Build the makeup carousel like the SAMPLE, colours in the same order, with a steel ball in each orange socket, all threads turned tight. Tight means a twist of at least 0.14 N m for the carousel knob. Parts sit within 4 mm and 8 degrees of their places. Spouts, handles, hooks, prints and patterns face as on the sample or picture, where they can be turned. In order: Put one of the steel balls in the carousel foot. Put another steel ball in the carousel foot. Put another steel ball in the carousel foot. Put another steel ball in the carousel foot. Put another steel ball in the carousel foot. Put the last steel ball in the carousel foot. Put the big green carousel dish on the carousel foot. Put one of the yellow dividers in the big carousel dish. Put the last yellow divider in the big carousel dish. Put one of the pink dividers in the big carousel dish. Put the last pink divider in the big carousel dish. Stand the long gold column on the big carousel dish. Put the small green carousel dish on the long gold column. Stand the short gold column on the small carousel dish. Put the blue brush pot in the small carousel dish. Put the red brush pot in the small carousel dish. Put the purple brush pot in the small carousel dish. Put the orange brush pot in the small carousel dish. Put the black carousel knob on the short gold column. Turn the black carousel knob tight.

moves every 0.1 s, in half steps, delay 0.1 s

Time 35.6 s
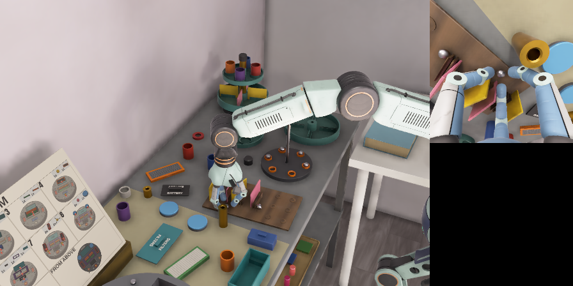C535 R500744524500600500402500517027t500479646i518510647m481511646e583657526

R500512500
hold
hold
hold
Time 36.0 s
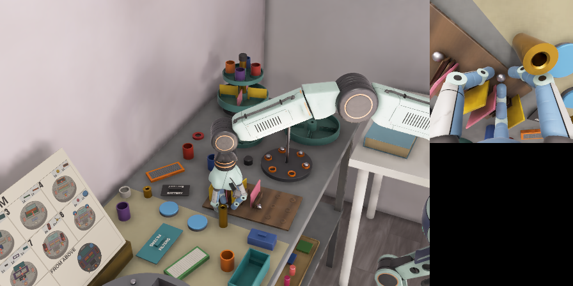C535 R500746524500600500402500517027t500479646i518510647m481511646e583658526

Rt500504500i496498500m504497500
hold
Rt500504500i496498500
Rt500504501i495497500m504497500
